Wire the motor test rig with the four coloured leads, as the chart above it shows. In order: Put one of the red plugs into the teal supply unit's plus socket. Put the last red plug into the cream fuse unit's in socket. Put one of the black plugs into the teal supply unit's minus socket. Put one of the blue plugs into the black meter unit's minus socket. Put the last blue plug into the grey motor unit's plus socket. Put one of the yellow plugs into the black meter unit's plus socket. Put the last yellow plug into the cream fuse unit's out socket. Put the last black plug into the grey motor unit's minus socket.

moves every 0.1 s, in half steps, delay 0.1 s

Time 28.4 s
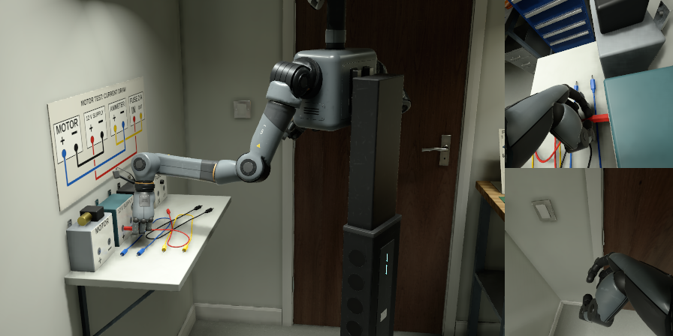C515 R531625814436577508528514595011t518527608i526565609m506544575r487540567e643579780 L405663646477590538476457587000t517460607i525444609m506456574r487460566e500608639

Lt504483490m500500497r500500497
L496500501t505483489i499517489m500500497r500500497
L490500503t505482489i499517488m500500497
L487498506m500500497r500500497
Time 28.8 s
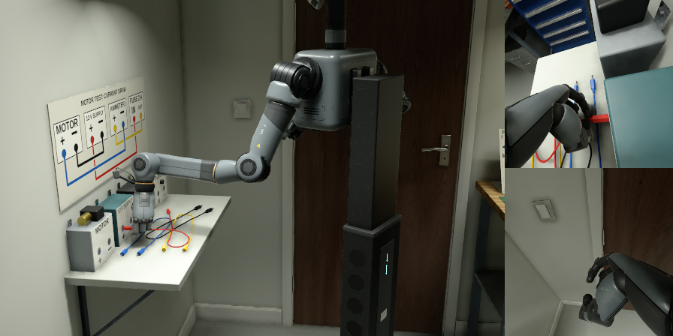C515 R531625814436577508528514595011t518527608i526565609m506544575r487540567e643579780 L405664646477590538476457587000t516458606i525445608m506456570r487460562e499608640

L481498508m500500497
L478498509
L476498510t506483489m500500497r500499498
L478498509
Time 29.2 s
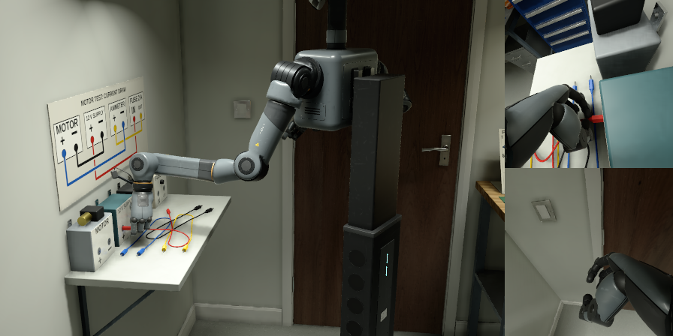C515 R531625814436576508528514595011t518527608i526565609m506544575r487540567e643579780 L404663647477590537475458587000t515458606i525445608m506456567r487460559e497607640

L474496510
Lm500499498r500499499
L473496513
R492502502 L471496513
